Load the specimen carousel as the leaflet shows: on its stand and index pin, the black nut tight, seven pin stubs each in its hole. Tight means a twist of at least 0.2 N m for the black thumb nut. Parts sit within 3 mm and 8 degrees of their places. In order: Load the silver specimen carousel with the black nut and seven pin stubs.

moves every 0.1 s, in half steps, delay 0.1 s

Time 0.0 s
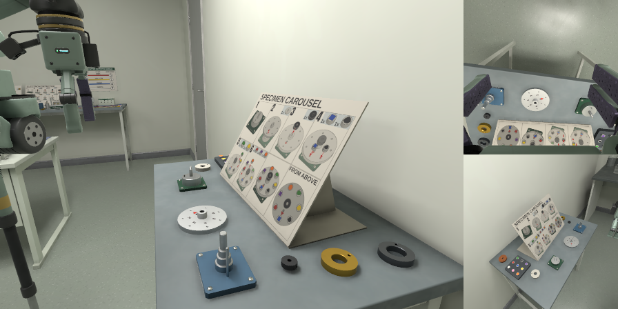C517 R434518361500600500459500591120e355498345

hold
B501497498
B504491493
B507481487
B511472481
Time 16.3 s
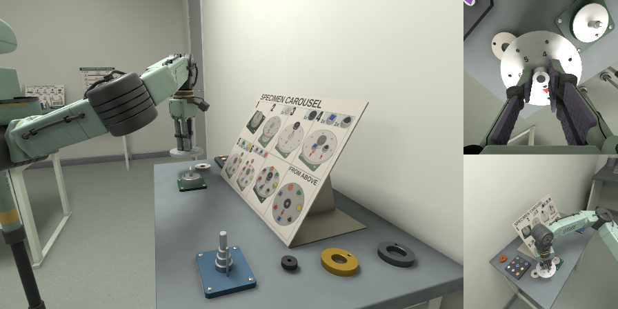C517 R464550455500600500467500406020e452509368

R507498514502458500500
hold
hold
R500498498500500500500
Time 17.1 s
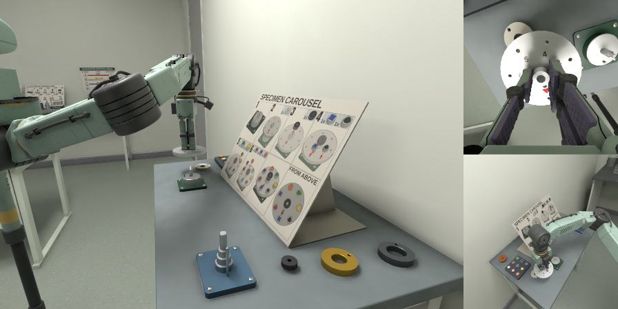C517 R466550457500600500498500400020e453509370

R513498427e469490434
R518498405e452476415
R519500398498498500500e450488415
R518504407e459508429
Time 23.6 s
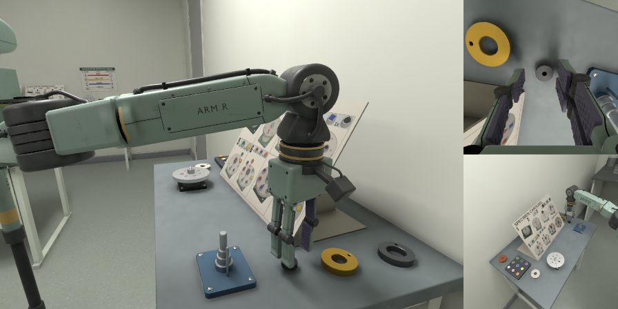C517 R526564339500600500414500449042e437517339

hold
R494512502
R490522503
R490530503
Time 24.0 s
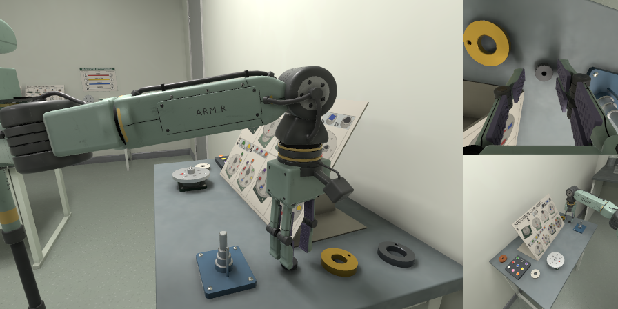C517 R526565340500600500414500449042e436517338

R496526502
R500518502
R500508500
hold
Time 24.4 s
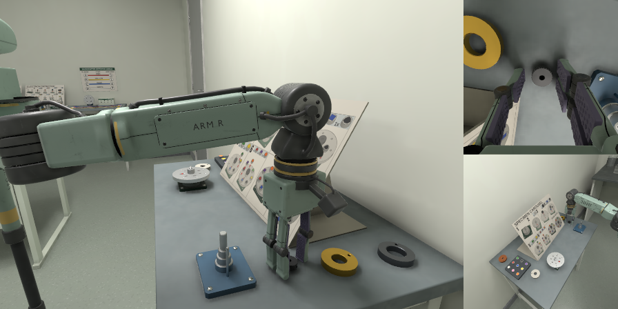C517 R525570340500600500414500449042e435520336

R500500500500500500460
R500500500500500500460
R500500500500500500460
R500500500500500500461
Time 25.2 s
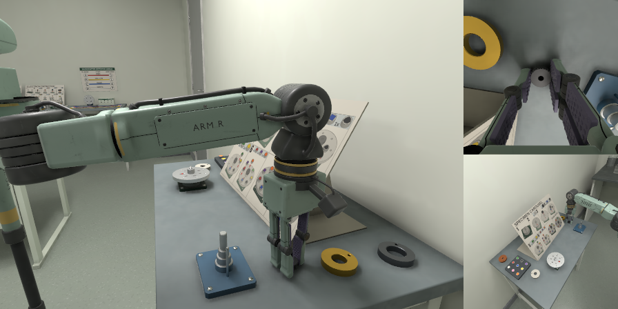C517 R525570340500600500414500449025e435520336

R500496500
R500482500
R498462502
R493436513
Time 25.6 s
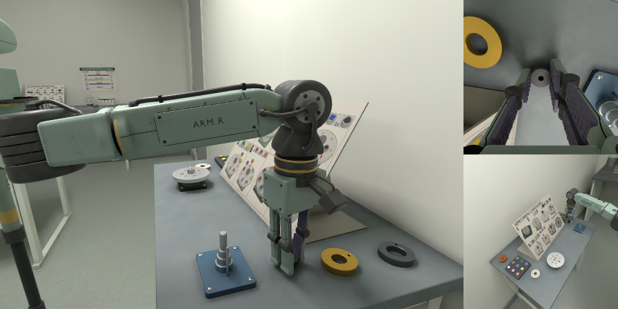C517 R525568340500600500414500449024e435520336

R484418527500498500500e490454505
R469420552500488500500e484452497
R455440571500476502500e475466488
R448468586500466502500e473482482
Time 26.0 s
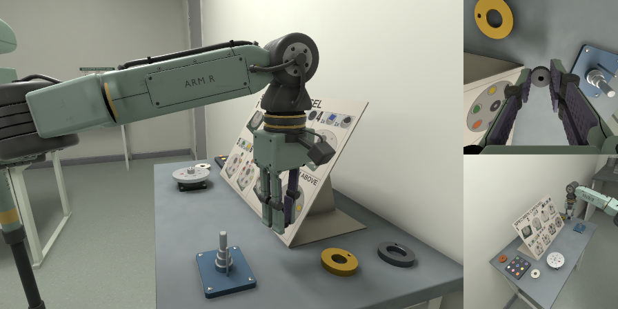C517 R521555346501600499416500446024e433512336

R444484592502462502500e475490482
R440496598502458502500e479496483
R440498598502458502500e487498489
R441502600502458502500e494500494
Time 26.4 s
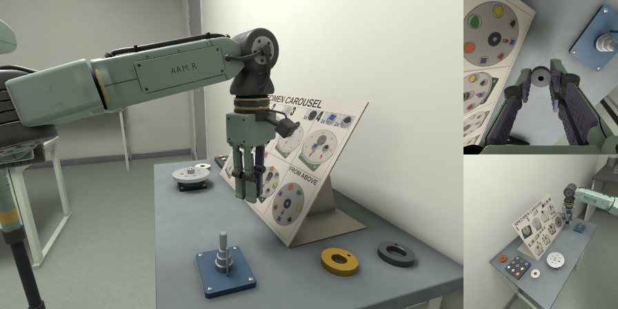C517 R509550366501600499435500424024e428509333

R442500598502458502500e500500500
R442500598502458502500e506504504
R442500598502458502500e513502509
R442502598500460502500e517500515
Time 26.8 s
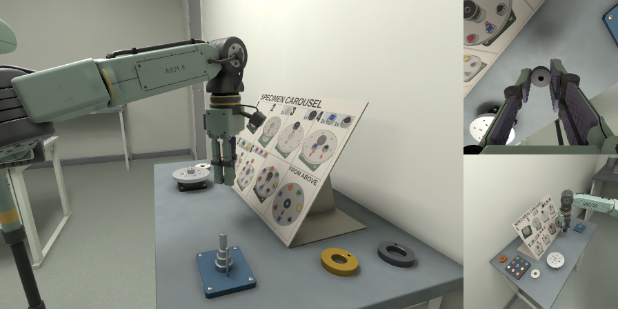C517 R497550386501600499460500408024e427509332

R443502600500458502500e521500519
R442500596502460500500e524500522
R442500598502460500500e528500526
R440502598502458502500e532498534
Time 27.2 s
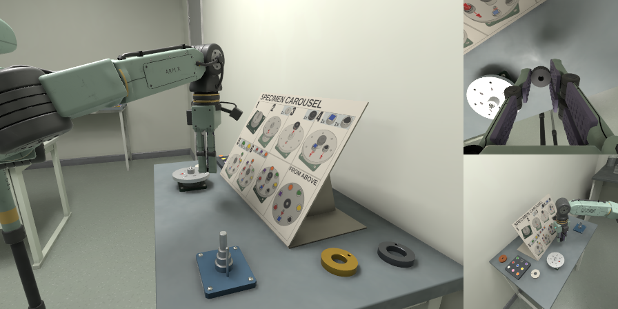C517 R485550406501600500487500401024e431508335

R444502596500460502500e537498540
R448504590500468502500e535498540
R455508575502478500500e531498538
R469514552502488500500e520502525
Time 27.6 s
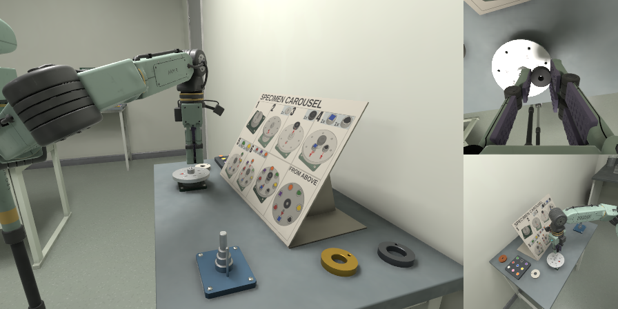C517 R474550425500600499513499401024e438507343

R484516527
R495512510
R498504502
hold
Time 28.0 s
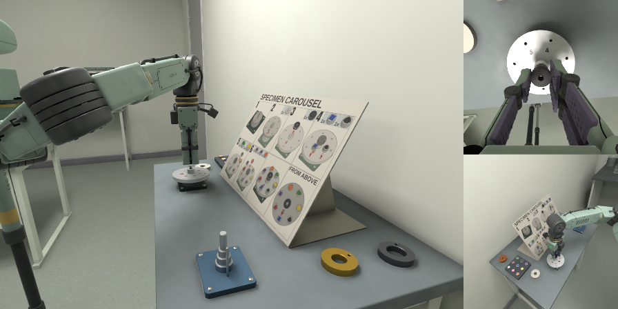C517 R471553430500600500516500401024e440508347

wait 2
R500504500
R500506500
R500508502
R502508500
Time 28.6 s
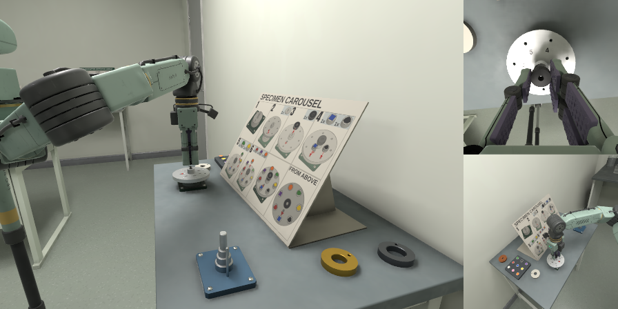C517 R470554430500600500516500401024e441508346

R500508500
R500508500
R500508500
R500508500
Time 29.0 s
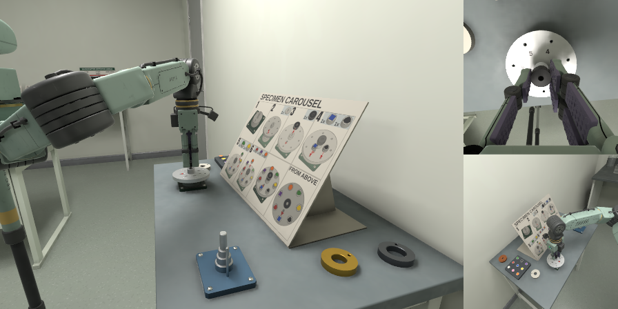C517 R471555431501600500516500401024e441509346

R500500500
hold
hold
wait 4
R500494500
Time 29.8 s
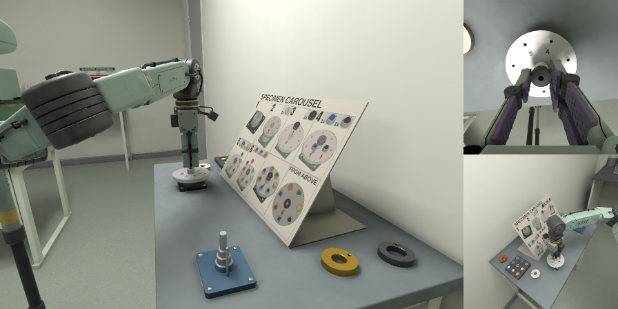C517 R471555430500600500516500401024e441510346

R500488500
hold
R500496500
hold
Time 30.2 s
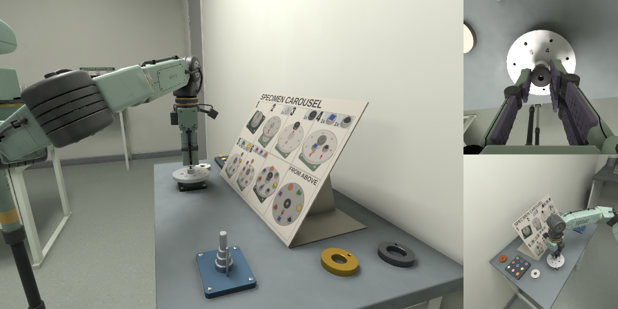C517 R471554430500600500516500401024e441509347

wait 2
R500502500
R502504500
R500506500
R500506500
R500508500
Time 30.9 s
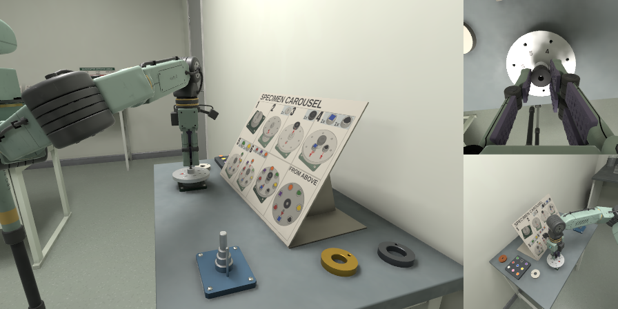C517 R471554430500600500516500401024e441509347

R500508500
R500508500
R500500500
hold
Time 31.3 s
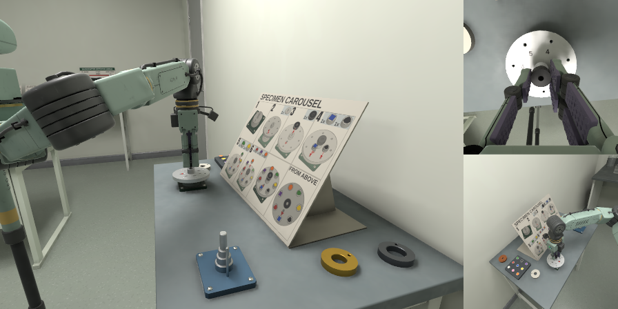C517 R471555430501600500516500401024e441510346

hold
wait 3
R500494500
R500488500
R500488502
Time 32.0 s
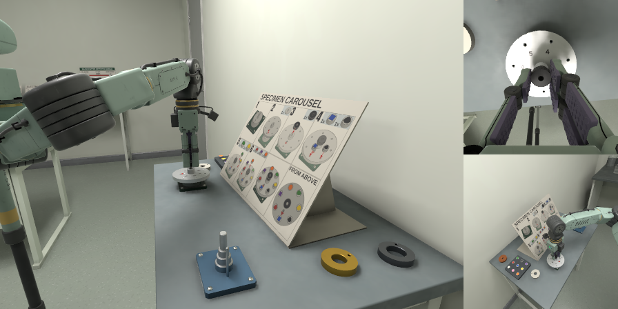C517 R471555430500600500516500401024e441510346

hold
R500500500
hold
hold
hold
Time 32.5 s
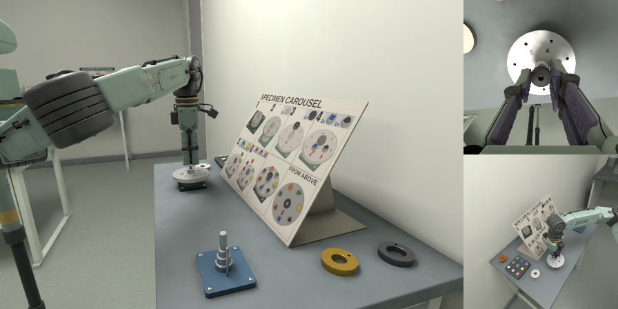C517 R471553431500600500516500401024e441509347

hold
R500504500
R500506500
R500506500
R500506500
R500508500
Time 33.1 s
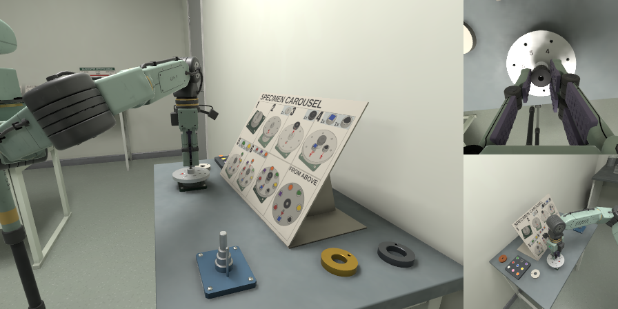C517 R471554431500600500516500401024e441510347

R500508500
R500506500
R500508500
R500500500
hold
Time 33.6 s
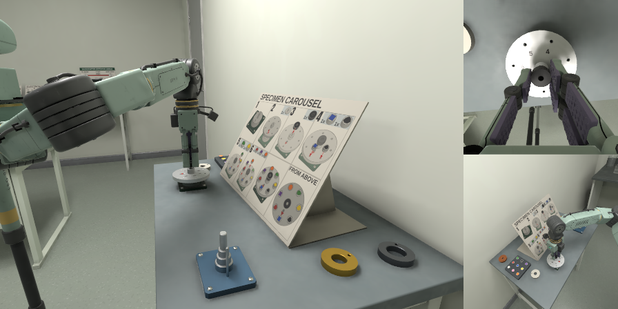C517 R471555430500600500516500401024e441511346

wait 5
R500502500
R500504500
R500506500
hold
hold
hold
R502504500
hold
R500506500
R498504502500500500500
R500504502
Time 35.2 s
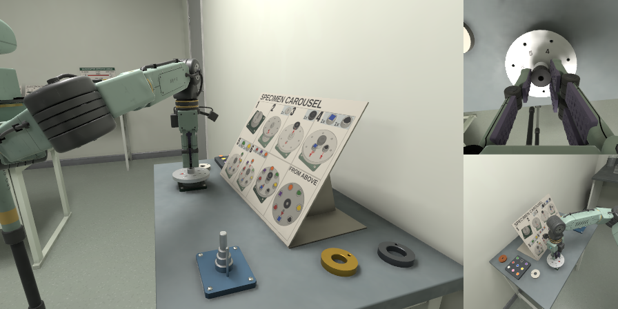C517 R470555430500600500516500401024e441511346

R504502502
R504502500
R502504500
R502506498
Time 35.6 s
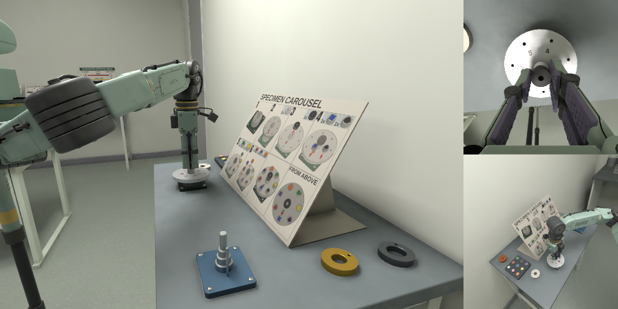C517 R470556430500600500516500401024e441511346

R502506498500500500500
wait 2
R500506500
R500506500498500500500
R502506498
hold
R502504498
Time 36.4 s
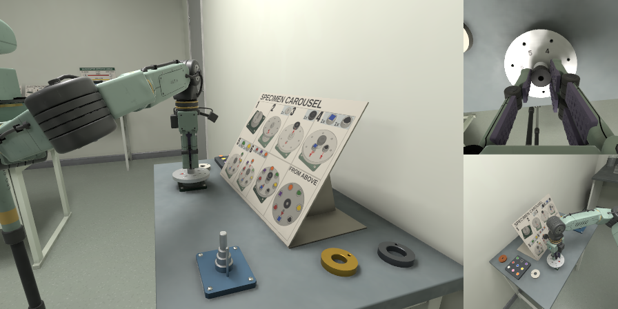C517 R470556430500600499516499401024e442511347

hold
hold
R500506498
R502506498
hold
R502504498
R502504496
R500506496
R498506498
R500504500
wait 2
R502506500
hold
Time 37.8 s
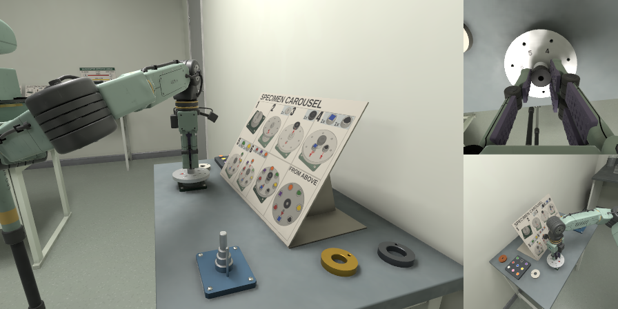C517 R470556430500600499516499401024e442511347

R504506500
R504504500
R506504498500502500500
R506506498
R504506496
R506504496
R506506494
R504506494
R500500500500500500500
hold
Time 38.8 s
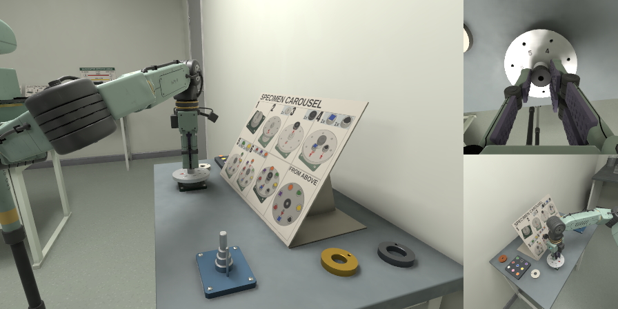C517 R470556430500600500516500401024e442512347

hold
hold
hold
R502500498500516500500
R502500498500536500500
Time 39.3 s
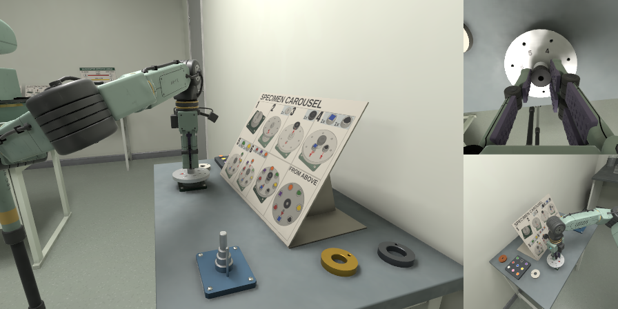C517 R470556430500600500516500401024e442512347

R502500498500568500500e490474499
R500500500500594500500
R500500500500610500500e482456499
R500500500498612500500
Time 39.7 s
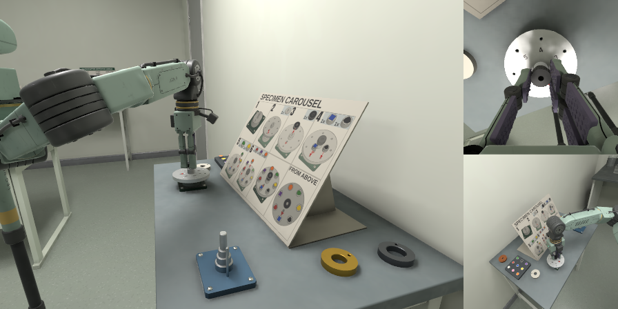C517 R470556430500600500474500403024e440508346

R500500500498610500500e490474503
R500500500498612500500e496490500
R500500500498610500500e500500500
R500500500498612500500e500498500
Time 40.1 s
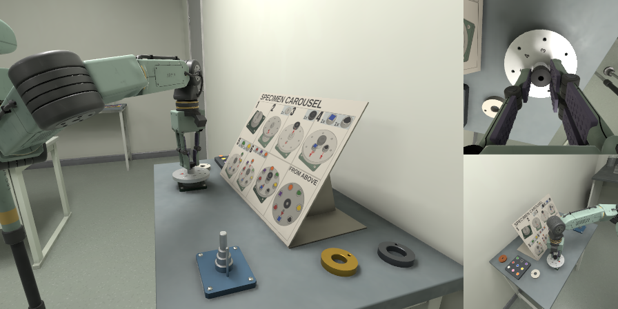C517 R470556430499600500419500442024e438502346

R500500500498610500500e498492502
R500500500498612500500e502500502
R500500500498610500500e502500504
R500500500498612500500e504506500
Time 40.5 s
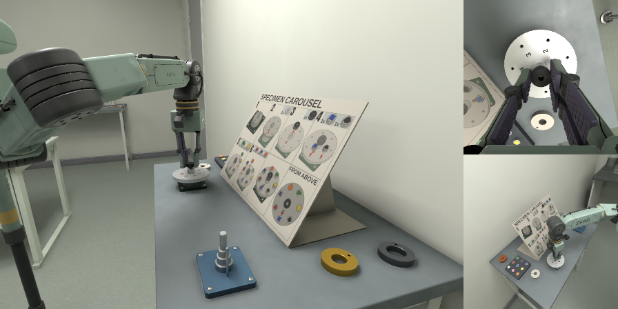C517 R470556430500600500401500516024e438502346

R500500500498610498500e500500500
R502500500498610498500e502504500
R502500500498610498500
R502500500498612498500e502502500
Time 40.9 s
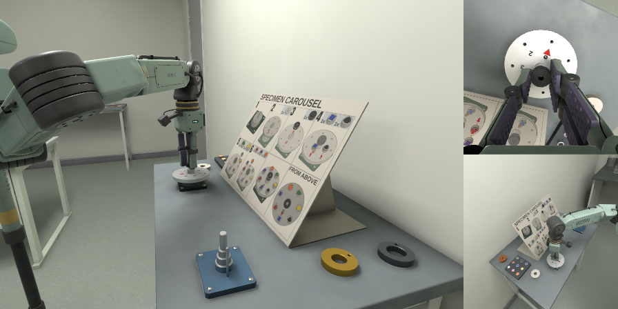C517 R470556430499600500441500581024e438503346

R502500500498612498500
R502500500498612498500e500498502
R502500500498612498500e498494502
R502500500498610500500e504504504
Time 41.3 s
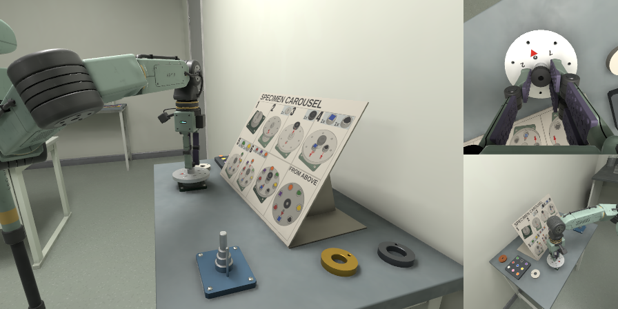C517 R470556430499600500525500597024e438502346

R502500500498610500500e502500502
R502500500498612500500
R502500500498610500500e498492504
R502500500498604500510
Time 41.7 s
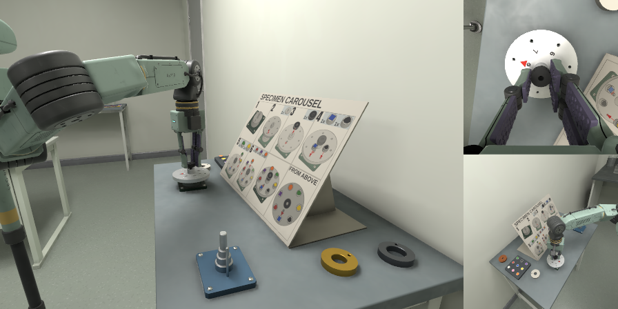C517 R470556430499600500580500559024e437502346

R502500500498570500500e500494504
hold
hold
R500500500500498500500
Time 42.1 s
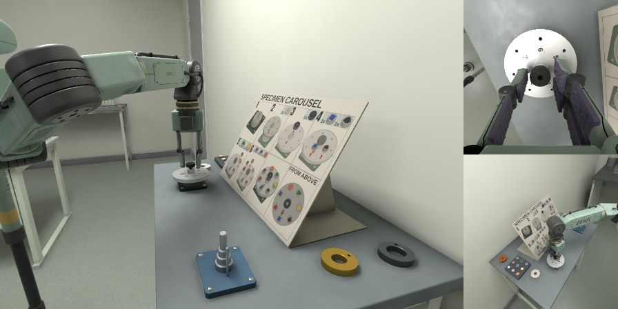C517 R470556430499600500600501504034e437501347

R500504500500484500500
R502508500500466500500
R502508500500434500500
R500504500500406500500e514536497
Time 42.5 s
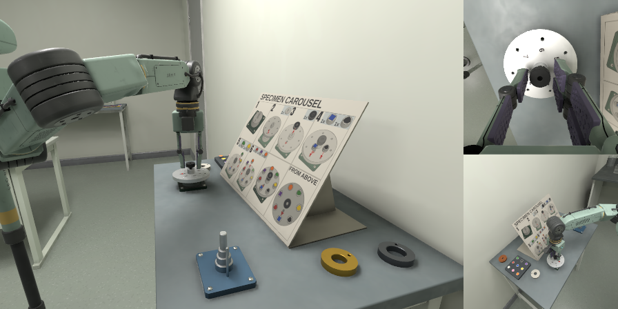C517 R471557430499600500599501515034e438502346

R500502500500390500500
R500500500500386500500e514538499
R500500500500388500500
R500500500500386500500e502506500
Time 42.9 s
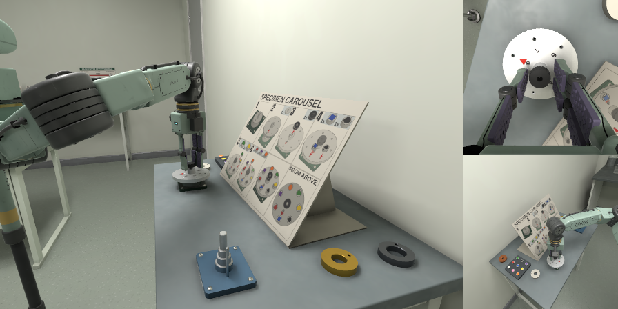C517 R471557430500600500572500569034e441510346

R500502500500388502500e500498502
R500500500500386502500e502502502
R500500500500388500500e500500500
R500500500500388500500e502502502
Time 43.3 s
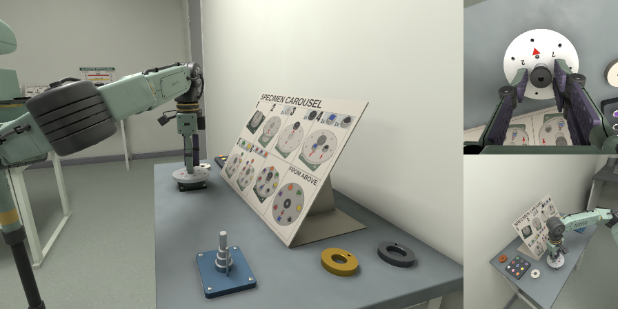C517 R471557430499600500490500600034e442513346

R500500500500388500500e500498500
R500500500502388502500e500500500
R500500500500388500500e500500500
R500500500500388500500e498494500
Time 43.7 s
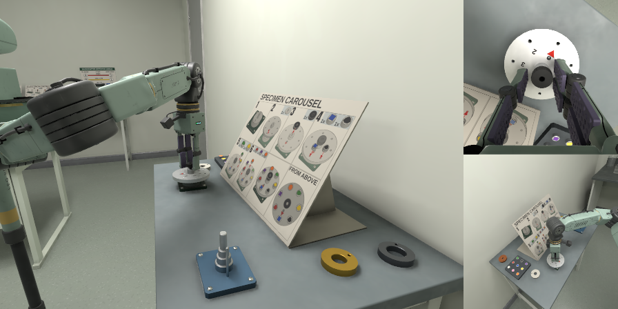C517 R471557430499600500422500562034e442512346

R500500500500388500500e500502500
R500500500500386502500e498498496
R500500500502388502500e500500500
R500500500502386500500e500502500
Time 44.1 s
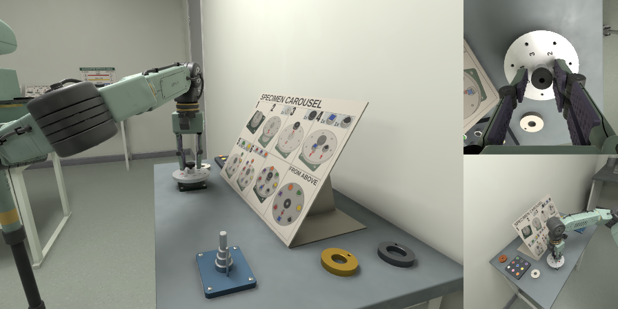C517 R471557430499600499401499488034e442513347

R500500500502388500500e498496500
R500500500500386500500e502504502
R500498500500386500500e500498500
R500500500500388500500e500500500
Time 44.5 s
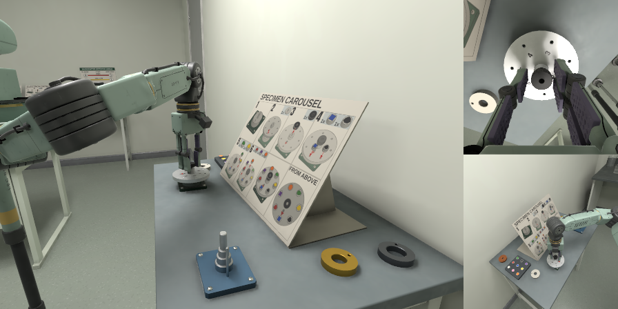C517 R471557430499600500439499421034e442512346

R500500500500386500500e502508498
R500502500500386500500e500500500
R500500500500386502500e500500500
R500498500500386502500e504512500
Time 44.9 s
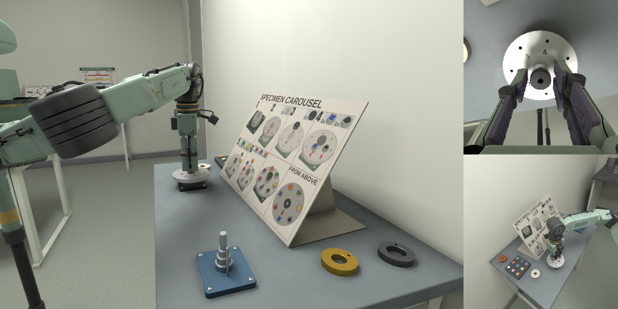C517 R471557430500600499514499401034e442513346

R500500500502386502500
R500502500502394500500e510534501
R500502500500432500500
R500500500500470500500
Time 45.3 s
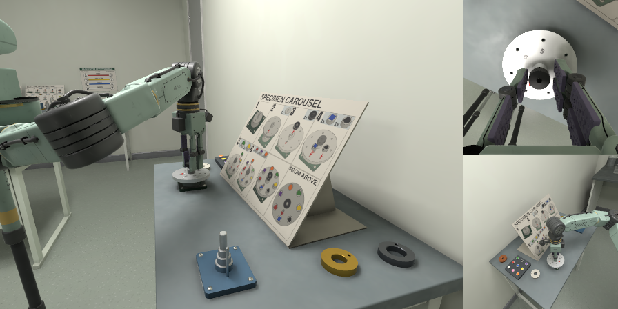C517 R471557430499600500580500439034e443518347

hold
R500500500500500500466
hold
hold
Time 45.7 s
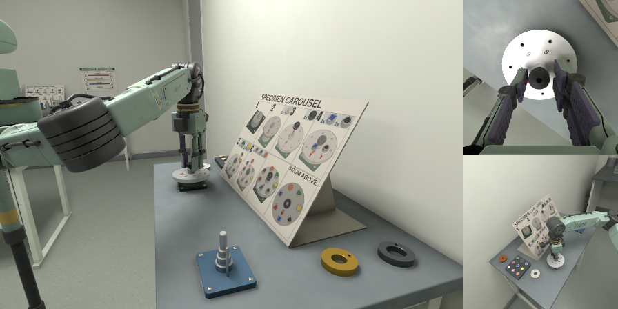C517 R471557430499600500587500451033e444519347

hold
hold
hold
hold
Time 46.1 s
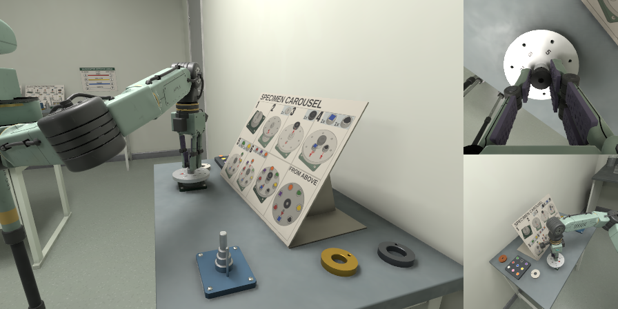C517 R470557430499600500587501451024e444519347

hold
hold
hold
R504498498500518498500
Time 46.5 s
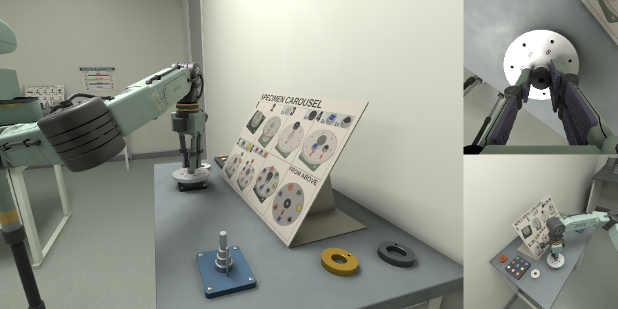C517 R470557430499600500587501451024e444519347

R504498498500538498500
R504498498500568500500e492476497
R504498498498594498500
R504498498498610498500e486458497
